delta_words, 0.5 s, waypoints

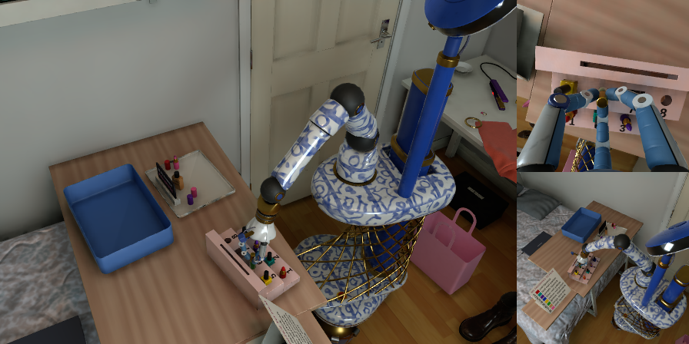R 3 1216 890, -22 95 -23, -31 16 94, 12, tips 0 -15 145, 12 6 146, -11 6 145. Base. Camera 1326, 1 69 72, 100 -2 0

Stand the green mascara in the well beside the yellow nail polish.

R right 0 open 6t500496500i503501500m497501500 B500500500
